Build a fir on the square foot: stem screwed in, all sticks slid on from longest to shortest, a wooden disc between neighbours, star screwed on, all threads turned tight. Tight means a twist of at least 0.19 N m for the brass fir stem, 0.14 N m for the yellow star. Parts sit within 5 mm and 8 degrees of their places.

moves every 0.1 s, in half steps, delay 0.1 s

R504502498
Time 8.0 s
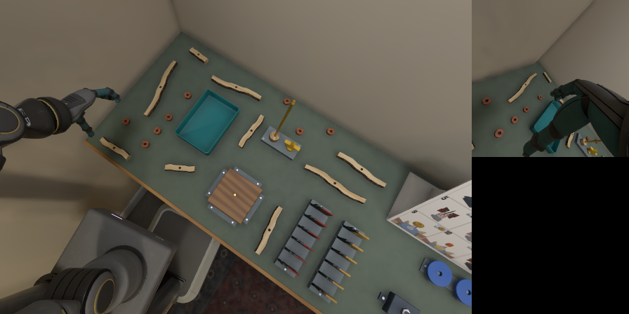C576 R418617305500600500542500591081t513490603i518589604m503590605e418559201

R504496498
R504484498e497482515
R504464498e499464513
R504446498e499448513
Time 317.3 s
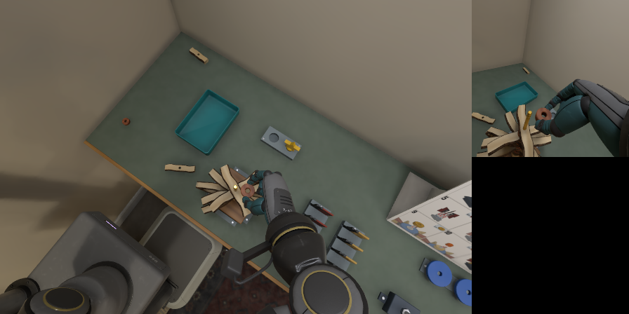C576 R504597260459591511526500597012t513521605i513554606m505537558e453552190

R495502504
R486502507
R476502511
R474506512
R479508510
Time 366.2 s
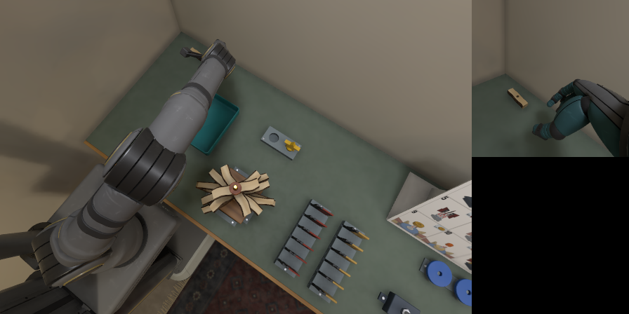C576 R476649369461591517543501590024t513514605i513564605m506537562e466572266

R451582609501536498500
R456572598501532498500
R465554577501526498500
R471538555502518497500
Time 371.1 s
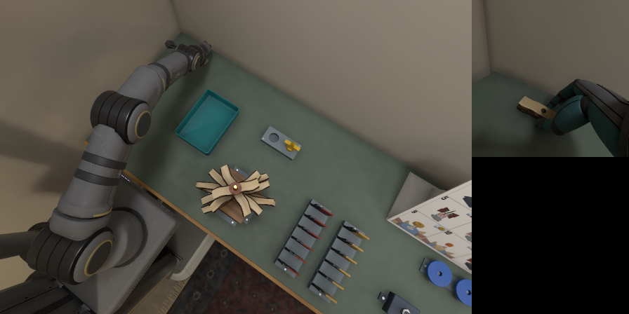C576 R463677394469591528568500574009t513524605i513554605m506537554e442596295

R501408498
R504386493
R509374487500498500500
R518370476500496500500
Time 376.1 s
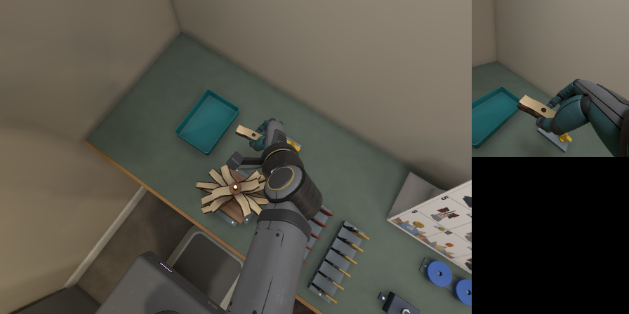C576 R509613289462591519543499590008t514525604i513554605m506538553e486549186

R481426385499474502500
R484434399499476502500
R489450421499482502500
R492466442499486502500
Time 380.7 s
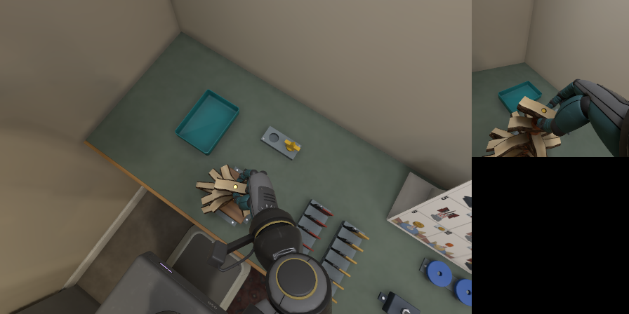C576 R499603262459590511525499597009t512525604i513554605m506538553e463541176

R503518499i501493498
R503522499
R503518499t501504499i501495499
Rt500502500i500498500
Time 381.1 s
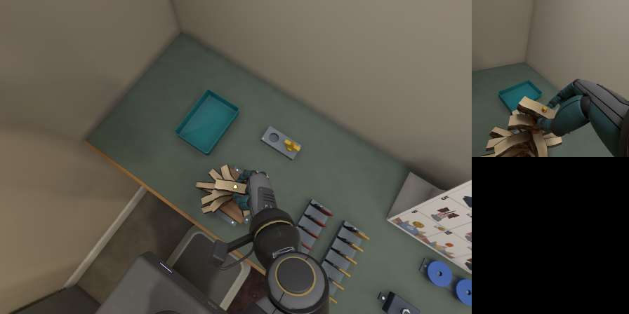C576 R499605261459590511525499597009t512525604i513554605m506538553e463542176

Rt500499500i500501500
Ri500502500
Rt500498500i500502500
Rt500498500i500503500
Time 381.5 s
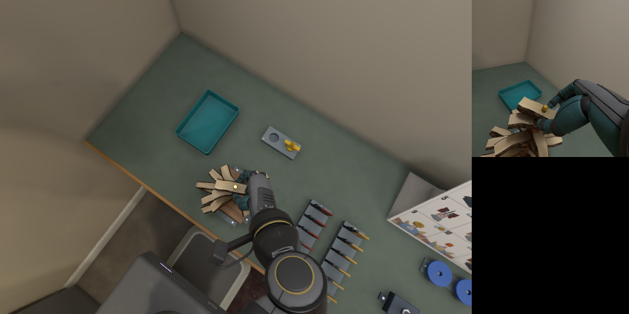C576 R499606261459590511525499597011t512523604i513556605m506538553e464542176

Rt500494500i500506500m500500501
Rt500492500i500508500m500499504
Rm500500505
Rm499500505
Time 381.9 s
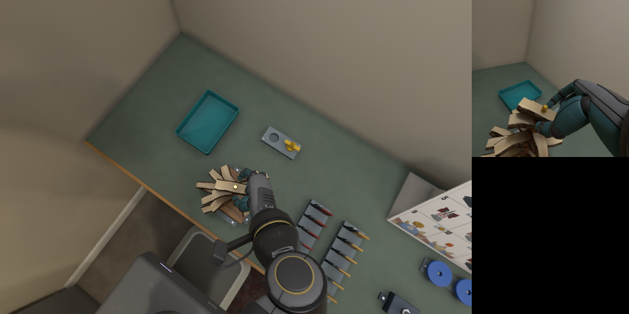C576 R499606261459590511525499597020t512517604i513562605m506537556e464542176

Rm499500505
hold
Rm500499503
hold
hold
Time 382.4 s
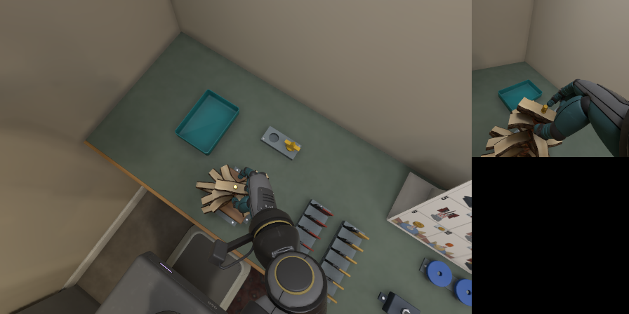C576 R499606261459590511525499597024t512515604i513565605m505536562e464542176

R514488497
R525474495
R544464488
R556462486
R555470485
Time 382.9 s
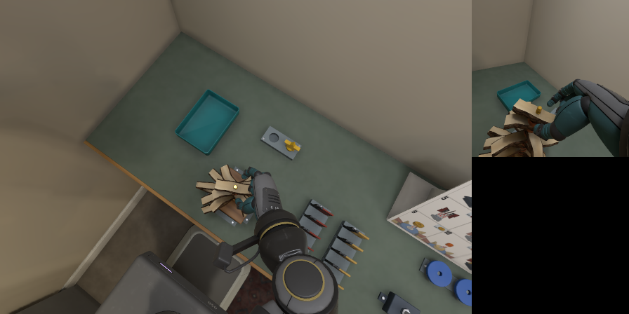C576 R501603261459590511525499597023t512515604i513565605m505536562e464542176

R546478487
R529488492
R517494496
R508500498
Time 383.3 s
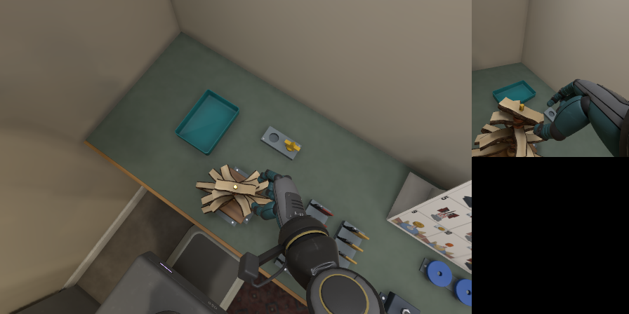C576 R508598259459590511525499597023t512515604i513565605m505536562e468542176

hold
hold
hold
B504498500
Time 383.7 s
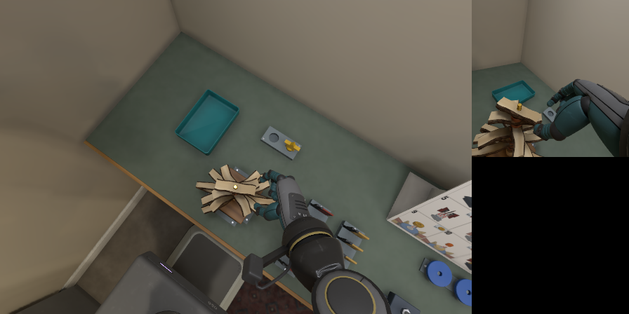C576 R509598259459590511525499597023t512515604i513565605m505536562e469542176

B514491500
B527482500
B537475500
B541474500
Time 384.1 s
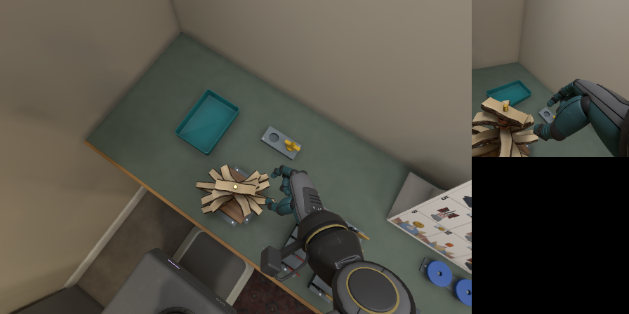C576 R517598262459590512525499597023t512515604i513565605m505536562e475542178

B537477500
B526484500
hold
hold
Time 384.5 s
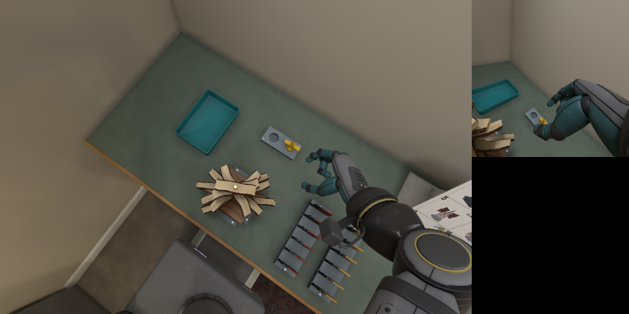C576 R533598269459590511525500597023t512515604i513565605m505536562e491542185

hold
hold
hold
hold
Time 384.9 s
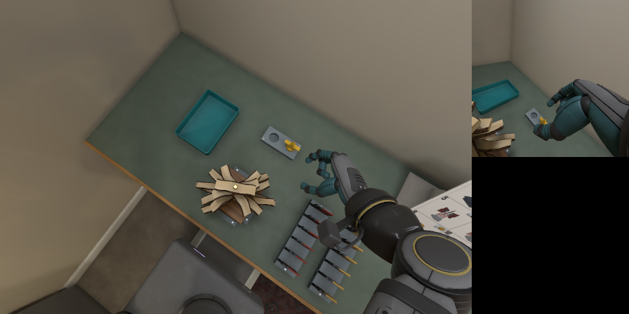C576 R531598268459590511525499597023t512515604i513565605m505536562e491542185

hold
R503504509499504494500
R506508523496510488500
R508512543492518478500
R510518559490524472500
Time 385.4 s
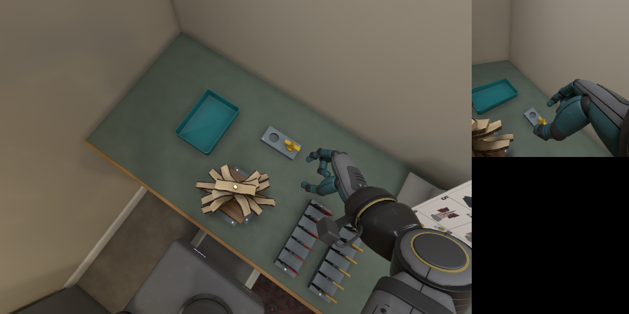C576 R532598269461591511527499596023t512515604i513565605m505536562e491542185

R513532572487528465500
R516550582484530461500
R517578585486530462500
R516602586488526466500
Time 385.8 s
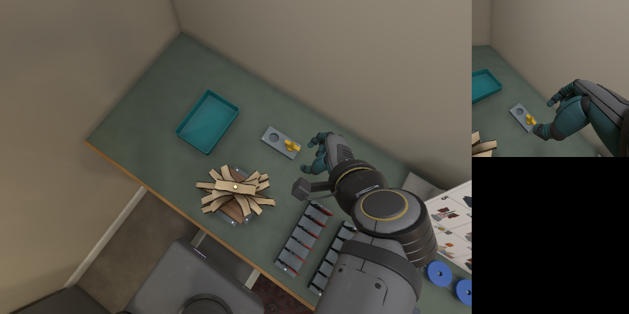C576 R534603279477597508540502592024t512515604i513565605m505536562e493543187

R514624578491520473500
R513640568492516478500
R515648562494512484500
R518648557494508487500
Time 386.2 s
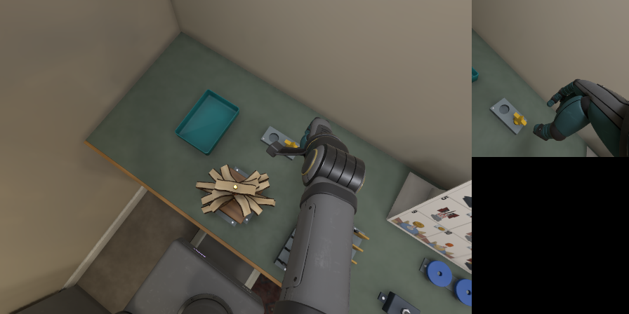C576 R537620291493600503551501586024t512515604i513565605m505536562e502547196

R523638553497506491500
R528622549498504492500
R529594540499502494500
R525566528
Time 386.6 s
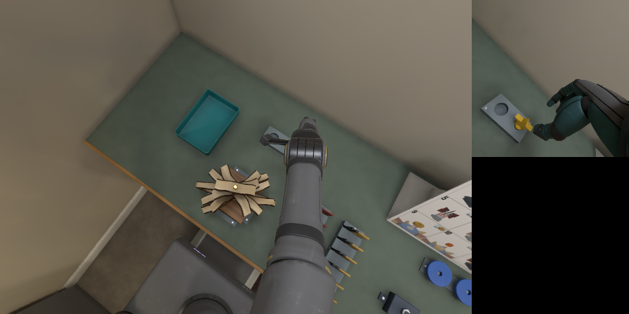C576 R540641300498600501555500584024t512514604i513565605m505536562e507555210

R518540516
hold
hold
hold
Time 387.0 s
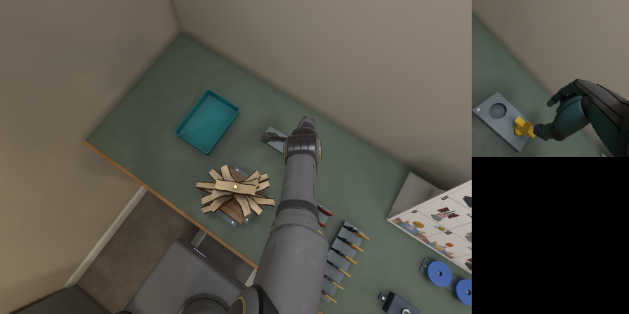C576 R542649304500600501555500584024t512515604i513565605m505536562e509560217

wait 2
Rt500499500i500501500m500500501
Rt500494501i501507501m500501510
Rt500485501i502515501m499510527
Rt501480500i504521499m498534540
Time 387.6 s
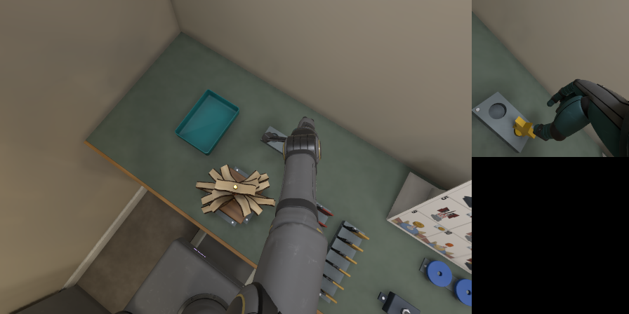C576 R542649304500600501555499584025t512513605i513566606m505536564e509560217

Rt501480498i504515499m499550533
Ri503510498m500538518
Rm500523502
Rm500511499
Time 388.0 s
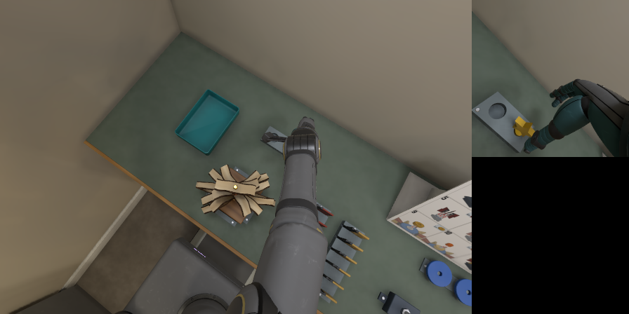C576 R542649304500600501555499584079t513492604i517587605m504578606e509560217

hold
R504510498t500505501i500494501m500494500
R506528494t500511501i500488501m500488500
R507552493500502500500t500513501i500487501
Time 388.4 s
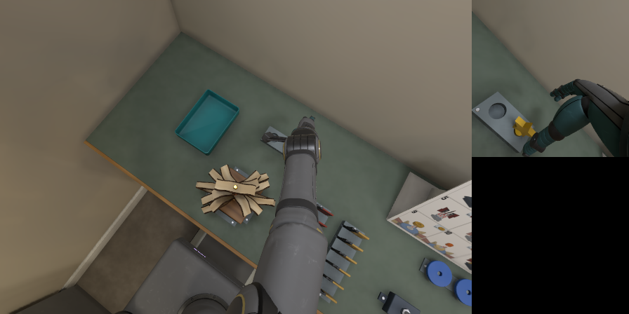C576 R543649304500600501555499584081t513490603i518587605m504587605e509560217

R511572490t500513501i500490500m500489500
R508580491t500512500i500490500m500488500
R509574494t500512500i500490500m500488500
R506562494t500510500i500490500m500489500
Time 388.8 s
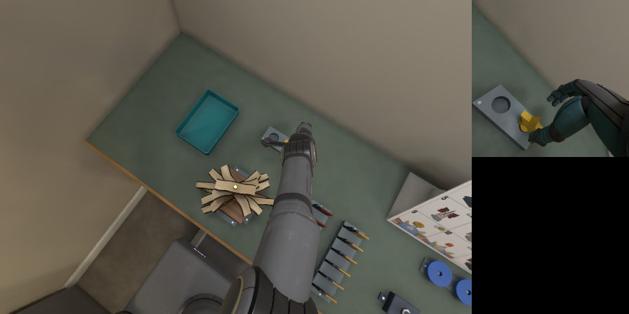C576 R543658303500600501556499583054t513505605i517572606m504572606e509563221

R505550496t500509500i500496500m500495500
R504536498t500503500i500495500m500496500
Rt500503500
Rt500502499i500496499
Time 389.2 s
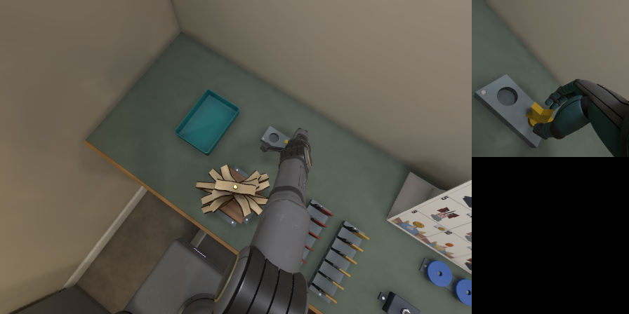C576 R544667302500600501556499583035t513516605i517564606m504562606e508567225

Rt500509498i500493498m500496499
Rt500504500i500494500m500495500
Rt500503500i500496500m500495500
Rt500502501i500498501m500495500
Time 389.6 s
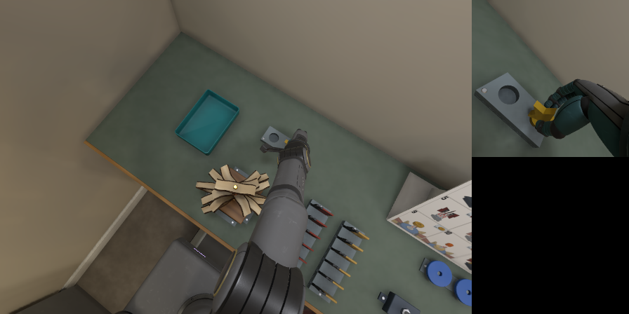C576 R544668302500600501556499583024t513522604i517557605m504558605e507568226

Rt500503500i500495500m500495500
Rt500504500m500495500
Rt499504500i500495500m500495500
Rt499504500i500495500m500495500
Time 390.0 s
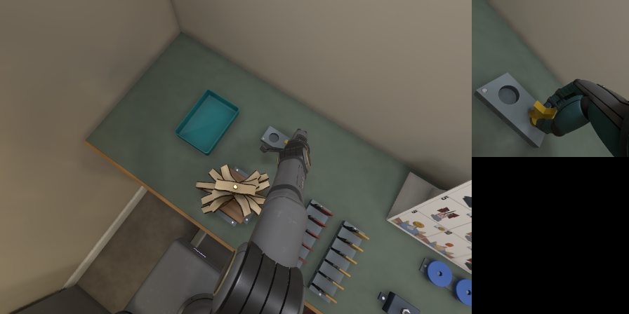C576 R544668302500600501556499583016t513524604i517552605m504552605e507568226

Rt500504500i500495500m500495500
Rt500504500i500494500m500495500
Rt500504499i500497499m500499499
Rt501511496i500493497m500497498
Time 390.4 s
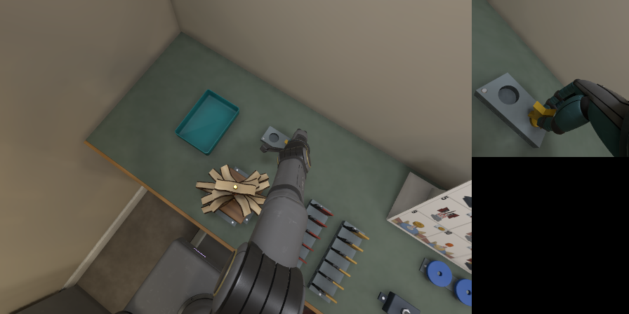C576 R544668302500600501556499583009t513526605i517548606m504548606e507568226

Rt502519493i499489495m500495497
Rt502520492i499488494m500493496
Rt502520492i499487494
Rm500493497
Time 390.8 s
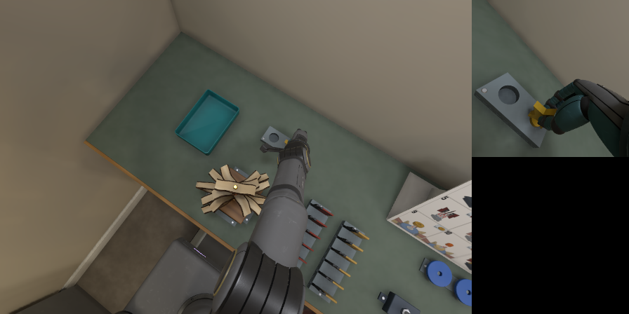C576 R544668302500600501556499583007t513528604i517548605m504548605e507568226

Rt502519493
hold
hold
R504482498
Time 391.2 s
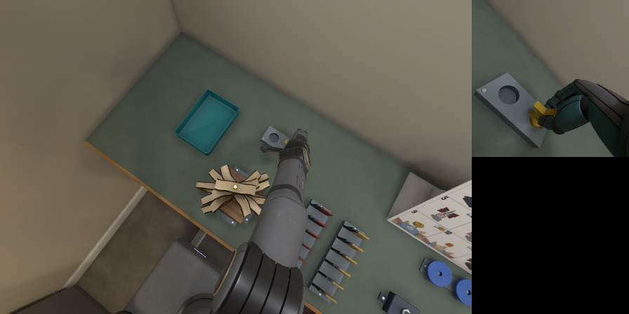C576 R544668302500600501556499583007t513528604i517547605m503547605e507568226

R504460498
R503428495
R500402488499502502500
R495384475
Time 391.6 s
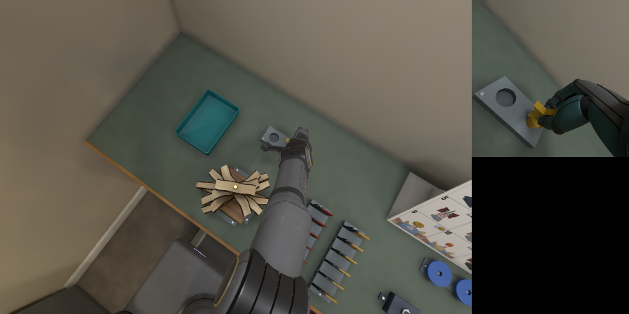C576 R544663302500600501556499583007t513528604i517547605m503547605e508565223

R490374460
R483376441
R477378428
R473384416
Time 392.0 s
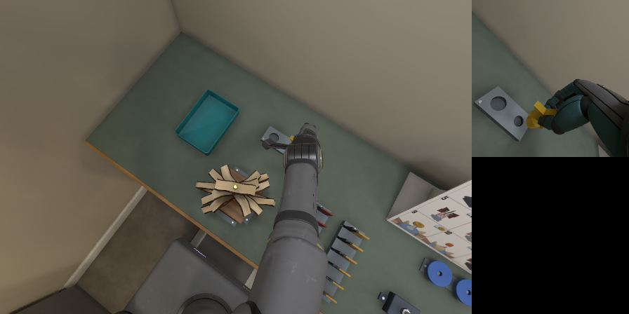C576 R542645298500600501557499582007t513528604i517547605m503547605e507555212

R472388411
R470390407
R464392408
R455392414
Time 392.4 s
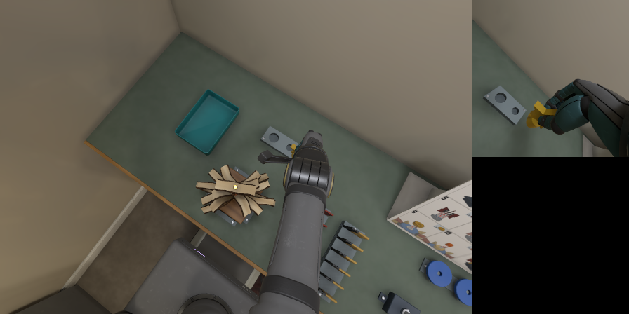C576 R537627285500600501557499582007t513528604i517547605m503547605e498545196

R446392422
R436390433t501519493i500487495
R429390440
R421392449e400512441
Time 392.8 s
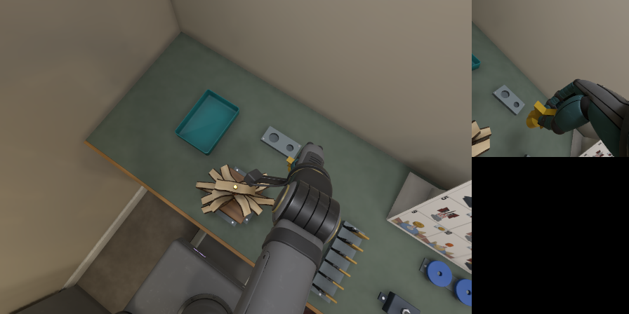C576 R530610273501600501557499582007t513528604i517547605m503547605e480541184

R417394456
R409398460
R406408461
R412440455
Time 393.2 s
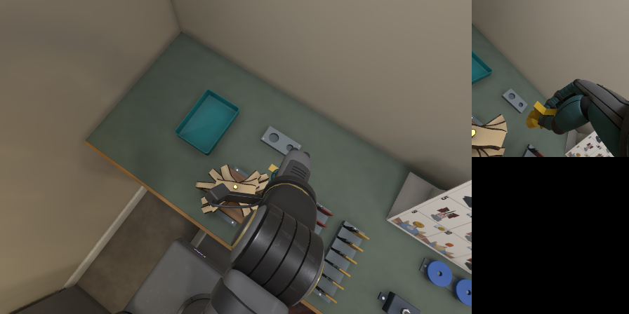C576 R517593266500600501556499583007t512528604i517547605m503547605e466543174

R423474453
R444502457
R464514467
R482514479
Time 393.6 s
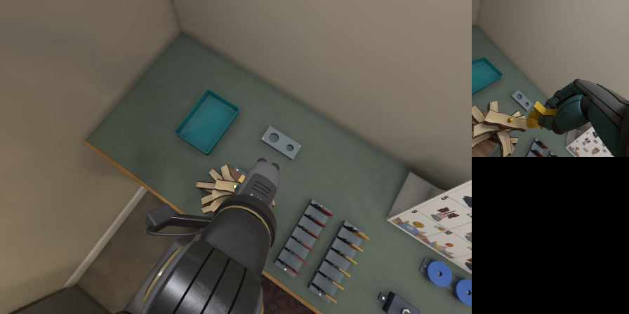C576 R503586260500600501556499583007t512528604i517547605m503547605e457548166

R495510490
hold
hold
hold
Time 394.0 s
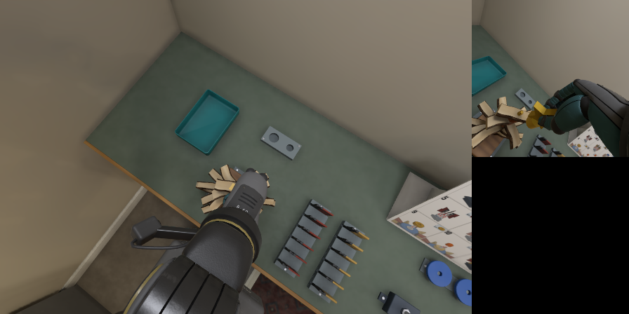C576 R501587257500600500556500583007t512528604i517547605m503547605e455549163

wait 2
R497502508
R492502516
R487504525
R485506526
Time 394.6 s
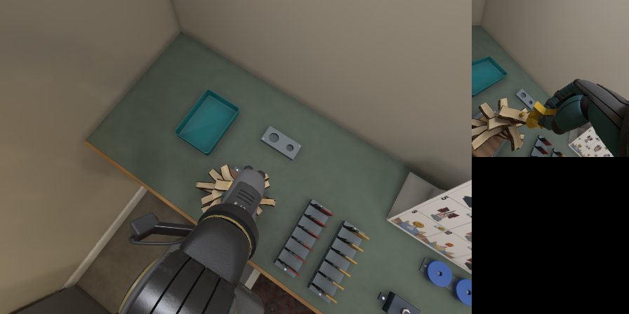C576 R500587259500600500556500583007t512528604i517547605m503547605e455549164

R489512521
R494518513
R498520506
R502518501
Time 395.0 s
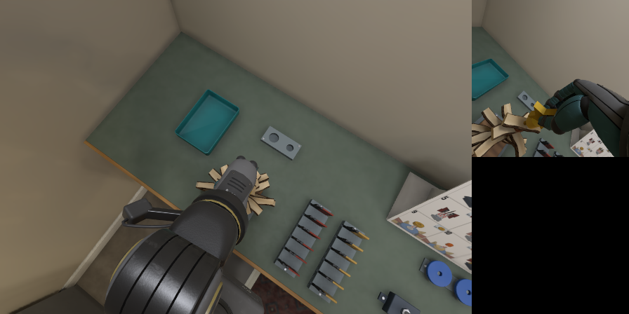C576 R497589262500600500556500583007t512528604i517547605m503547605e456548166

R503516499
R503514499
hold
hold
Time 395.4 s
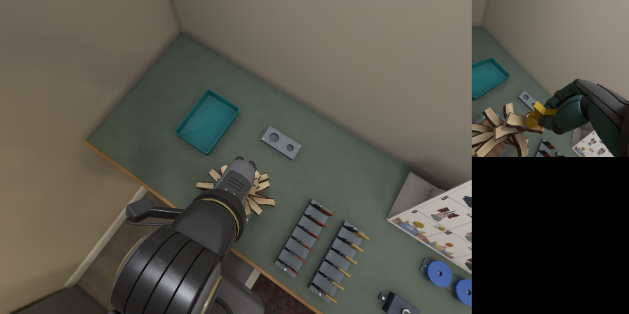C576 R497591262500600500556500583007t512528604i517547605m503547605e456548166

hold
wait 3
Re512494503
Re522490500
R506506499
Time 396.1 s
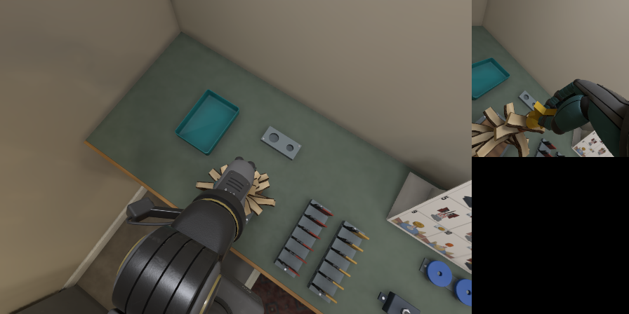C576 R497591262500600500556500583007t512528604i517547605m503547605e456548165

R506510499
R506514499
hold
R504510498
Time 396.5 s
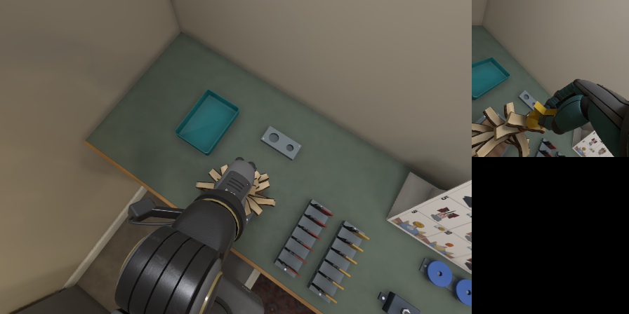C576 R497592263500600500556500583007t512528604i517547605m503547605e459547164

R506508499499502502500
R506508499499518502500
R506506499499540502500
R506506499497570501500m501492497
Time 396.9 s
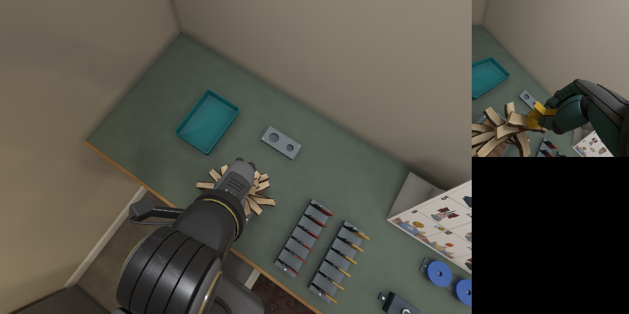C576 R497593262499600500558500582007t512528604i517547605m503547605e458547164

R507508497497596501500e464506560
R508508498498620499500e487496575
R509506497500636500500e507490593
R509506494501638498500e513490606
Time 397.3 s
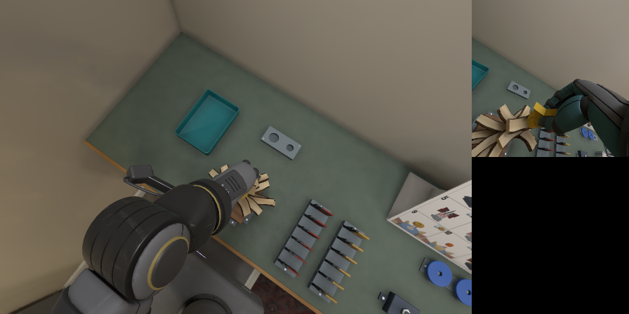C576 R497593262499600499586502550007t511528604i517547605m504548606e454548171

R509504494501630498500e507498611
R506504494501610498500e499508604
R506506494500588500500e494514591
R505506496500558500500e493516567
